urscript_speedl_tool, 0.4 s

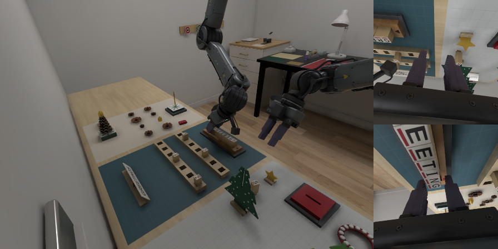R 80 458 706, -30 83 47, -83 0 -55, 33. L 239 398 521, -52 82 -24, 42 0 -91, 33. Base. Camera 505, -4 52 85, 100 7 0

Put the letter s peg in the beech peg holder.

speedl(in_tool([-0.079, 0.027, -0.091, -0.23, 0.00, -0.33]), a=5) # right
rq_move(166) # right
speedl(in_tool([-0.046, 0.049, 0.056, -0.30, 0.25, -0.73]), a=5) # left
rq_move(166) # left
set_base([0.000, 0.000, 0.000])
